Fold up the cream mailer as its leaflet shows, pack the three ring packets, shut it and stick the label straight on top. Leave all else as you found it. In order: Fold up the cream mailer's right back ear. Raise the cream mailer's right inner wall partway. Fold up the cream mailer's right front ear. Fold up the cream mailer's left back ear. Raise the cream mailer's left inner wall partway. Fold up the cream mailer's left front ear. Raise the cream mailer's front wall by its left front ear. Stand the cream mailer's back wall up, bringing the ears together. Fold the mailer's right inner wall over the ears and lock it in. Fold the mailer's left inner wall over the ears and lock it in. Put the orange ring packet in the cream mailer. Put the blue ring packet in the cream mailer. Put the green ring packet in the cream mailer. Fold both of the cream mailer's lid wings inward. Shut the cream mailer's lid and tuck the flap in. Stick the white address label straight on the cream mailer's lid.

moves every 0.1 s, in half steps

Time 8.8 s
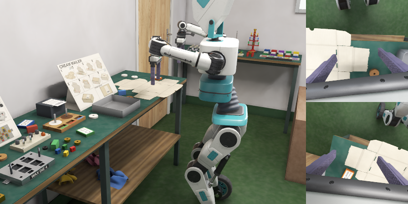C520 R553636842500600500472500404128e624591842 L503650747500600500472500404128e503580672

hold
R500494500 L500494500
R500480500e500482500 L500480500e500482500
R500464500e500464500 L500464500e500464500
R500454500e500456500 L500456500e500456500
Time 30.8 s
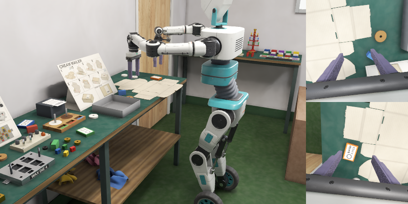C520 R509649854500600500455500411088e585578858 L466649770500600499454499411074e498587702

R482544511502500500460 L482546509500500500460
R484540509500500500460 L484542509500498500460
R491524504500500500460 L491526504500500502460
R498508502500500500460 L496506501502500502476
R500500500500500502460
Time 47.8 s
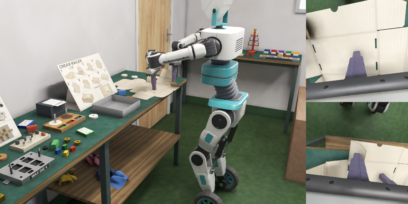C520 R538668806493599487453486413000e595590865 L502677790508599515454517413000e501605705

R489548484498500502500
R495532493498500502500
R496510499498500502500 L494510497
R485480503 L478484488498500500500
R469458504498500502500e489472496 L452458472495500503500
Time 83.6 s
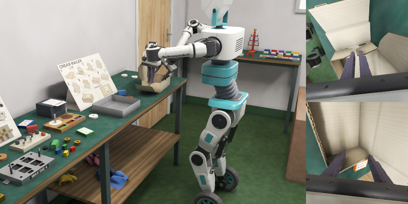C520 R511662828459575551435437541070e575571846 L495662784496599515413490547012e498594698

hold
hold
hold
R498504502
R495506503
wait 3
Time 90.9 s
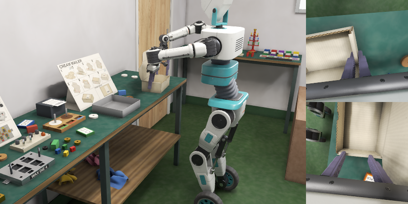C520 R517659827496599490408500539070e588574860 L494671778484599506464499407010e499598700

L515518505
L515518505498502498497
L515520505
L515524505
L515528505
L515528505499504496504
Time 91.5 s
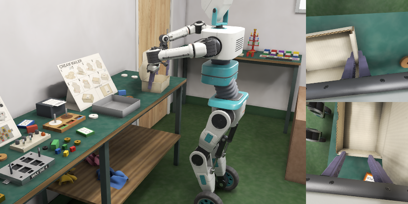C520 R517659827496599490408500539070e588574859 L494671778483598505465499406009e499598700

hold
R505524505
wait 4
L508524502
L502520498499504496540
R505524505 L500520498498504498540
L493502503500502500540
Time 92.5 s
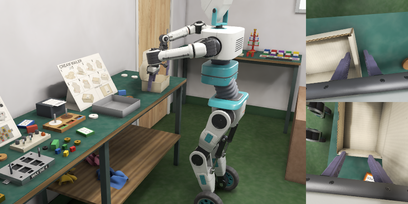C520 R517659827496599489408500539070e588574860 L494673778485599505463499407049e499599700

L498500502
hold
hold
L500498500500506500500
L499484496489532506500
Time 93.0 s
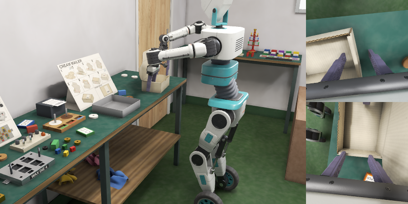C520 R517659827496599489408500539070e588574860 L494673777485599505461499408070e499599700

L496472491479560514500
L493472495475560515500e498464532
L492480500473548515500
L491484504473542513500
L493484507473542515500
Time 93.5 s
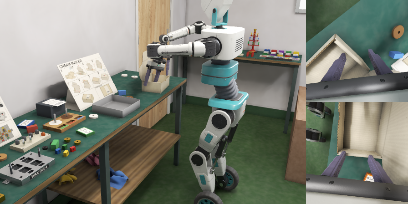C520 R517659827496599489408500539070e588574860 L492666776470595491422470445070e499591708

L494484509462548529500
L499484514451558543500
L504488523458570539500e524470574
L506496524471574523500
L501508506482552509500
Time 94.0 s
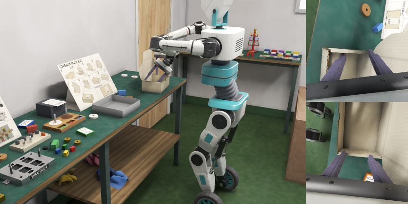C520 R517659827496599489408500539070e588575860 L493662781437577489422438506070e504584725

L497518493488522498500
L494524491492508490500
L490528488495504485500
L486532487494500480500
L484540489492496478500
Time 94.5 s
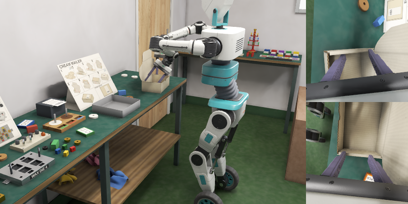C520 R517659827495599489408500539069e588575860 L494664781441581494420443519071e502584722

L484540489493496482500
L482542488496496487500
hold
hold
R515484525 L491528496499498494500
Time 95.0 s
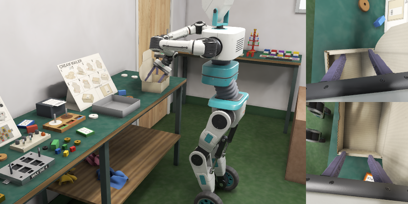C520 R518659827496599489408500539069e588575859 L494664781442581493419444519071e502584722

R527452550502500498531e546466527 L497514504500500498500
R524450576491510506500e569478542 L507500507499500494500
R520478596482520511500e578510548 L509484506502500488500
R495504607479522512500e553530533 L510468500513504474500
R464520603482520511500e511534508 L514460491522510460500
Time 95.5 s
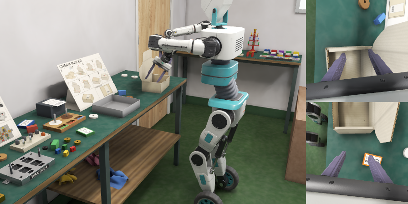C520 R520652852487597478414500551070e603574869 L495659782451587499414452519070e501581718

R438530578486516508500 L510462478517514454500
R424534556491512506500 L510466471506516456500
R440528537495508505500 L512468458497518461500
R470514517 L517472432490522466500
R491504502 L527476412487524473500e502488425
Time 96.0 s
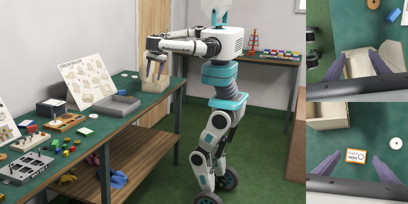C520 R507658863481594472418501558100e592583863 L498651771484599506407483532070e498578693

L540480400489522482500e508490418
R500502498500500500500 L547482397491518486500e513490411
L547484395492518486500
L536488419494514489500
L517494463
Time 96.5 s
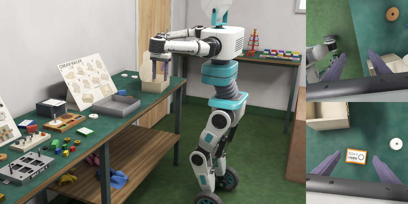C520 R507658863481594472418500558100e592583863 L510645745499600501413499549070e502576669

hold
hold
L500502500498500500500
hold
hold
R502498500
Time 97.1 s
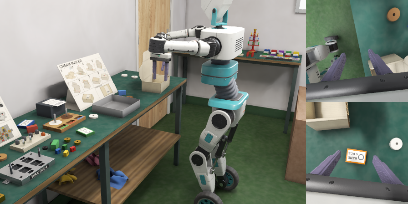C520 R507658863481594472418500558100e592583863 L510645744500600500413500550070e502576669

L500502498
hold
hold
hold
R500544500
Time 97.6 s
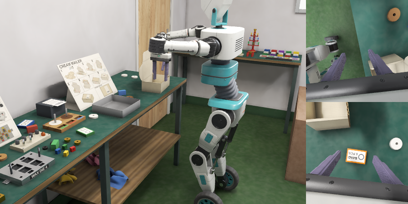C520 R507659863481594472418500558100e592583864 L511645744500600500413500550070e502576669

R500582500
R500586502500498500500 L500500502
R500566502
R500536500
hold
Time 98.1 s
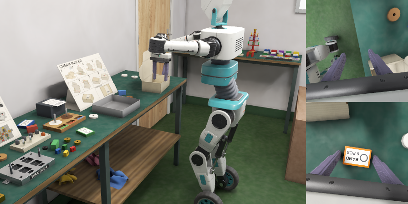C520 R507676863481594472418501557100e589593861 L511645744500600500413500549070e502576669

R500500500
R502500500500500500477
hold
hold
R498500500
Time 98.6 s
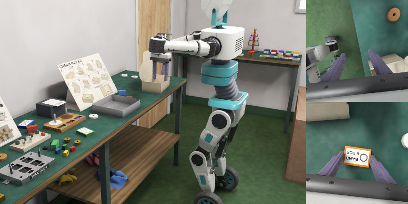C520 R507676863481594472418500557079e590593861 L511645744500600500413500549070e502576669

hold
hold
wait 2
R500454500
R503410494
R518398471
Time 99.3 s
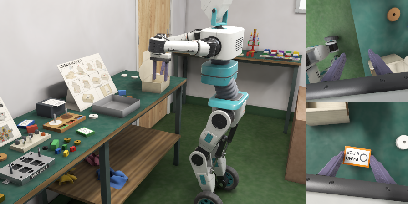C520 R507669863481594472418500557079e592587863 L510645744500600500413500550070e502576669

R540412443500498500500
R552438421500496500500
R559464406498496500500e555460523
R551484394498494500500e536472513
R538492387498490498500
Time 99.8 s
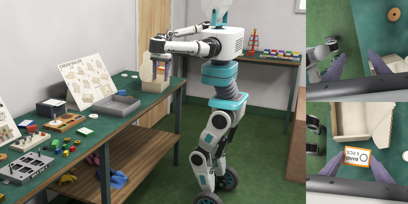C520 R519652843481594472417499555079e606575871 L511645744500600500413500550070e502577669

R513494382498486498500
R484496383498482500500
R452500393498478500500
R431506405498478500500
R437524418498484500500e416514441
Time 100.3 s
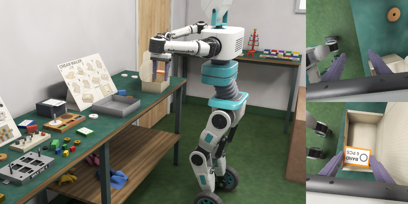C520 R513651810487594469408500539079e590575861 L511645744500600500413500549070e502576669

R454550432500490500500
R475578462
R492594490
R500586502
R502566502500500502509
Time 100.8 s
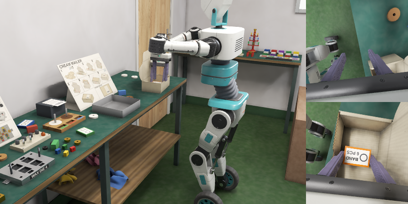C520 R507671801489594468406501535079e579586853 L511645744500600500413500550070e502576669

R500536502500500502500
hold
hold
hold
hold
hold
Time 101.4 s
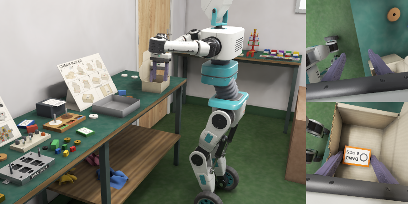C520 R507676801488594468406500535088e579588853 L511645744500600500413500549070e502576669

R500500500
R500474500
R500426500
R506398509
R517398526
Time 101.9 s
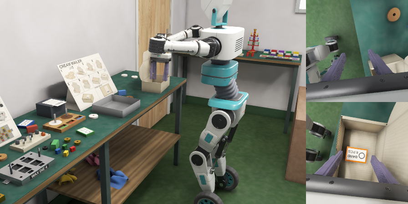C520 R508659802488594468406500535088e581581855 L511645744500600500413500549070e502576669

R543420543507498497512e541444530
R577452554518494493500e549444532
R601476556526490491500e559450534
R613486557531488490500e558452528
R618488556535486488500
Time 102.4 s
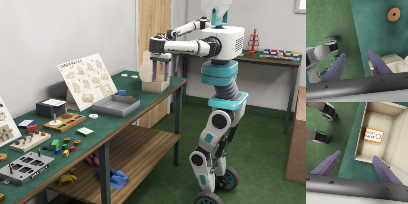C520 R532648817495599488404498528100e596566864 L511645744500600500413500550070e502576669

R619490556535486488500
R619490556535486488500
R619488556535486488500
R589490544528490491500e540474506
R541496520
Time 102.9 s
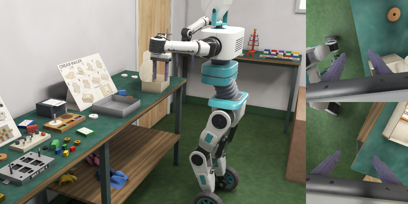C520 R560645830501599517401499516100e611558868 L511645744500600500413500549070e502576669

R509502504
R500502500501500496500
hold
R500500500
B500500501
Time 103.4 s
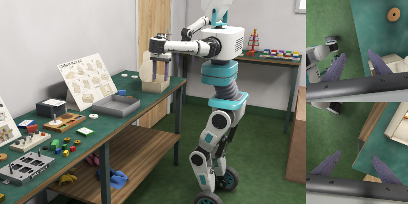C520 R561645830503598517401500516100e611557868 L511645744500600500413500549070e502576669

B500500506
B500500513
B500500520
L500500498 B500500527
B500500533
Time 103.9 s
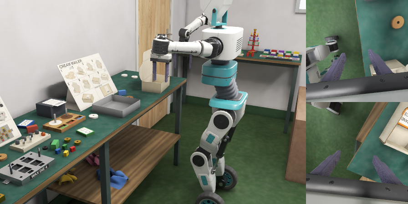C520 R554645826502598517400501509100e603557867 L511645736500600500410500543070e507576663

B500500539
B500500545
R498500498 B500500550
B500500555
L500500498 B500500560
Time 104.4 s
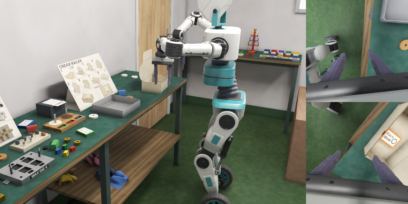C520 R541645814499598518400501492100e580557863 L513645718500600500404500527070e523576644

B500500565
B500500569
B500500572
B500500575
B500500578
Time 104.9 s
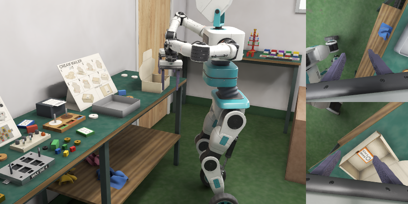C520 R523645791495598517406501466100e549557848 L523645691500600500400500500070e553576622

B500500580
B500500581
B500500581
B500500582
L500500498 B500500582
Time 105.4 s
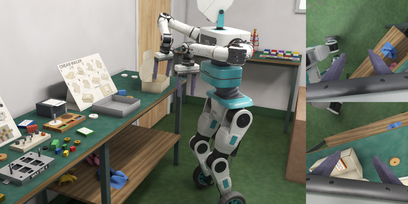C520 R512645756489598514424501435100e518557822 L546645662500600500406500466070e593576608

B500500581
L500500500 B500500579
B500500577
B500500575
B500500572
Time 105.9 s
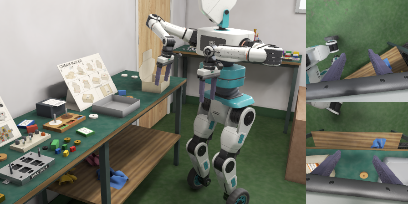C520 R512645724485598510446501416100e498557789 L572645644500600500420500439070e634576607

B500500569
B500500565
B500500560
B500500555
B500500549
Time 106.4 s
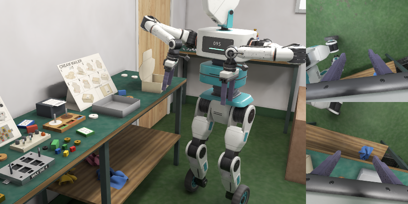C520 R519645700483598506468501405100e490557758 L596645637500600500437500422070e666576616

B500500544
B500500538
L498500500 B500500532
B500500526
R498500502 B500500520
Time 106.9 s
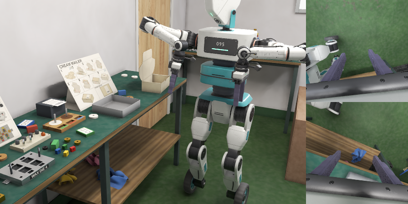C520 R525645688483598504480501402100e489557740 L610645635500600500448500415070e683576624

B500500513
L498500502 B500500506
hold
hold
hold
hold
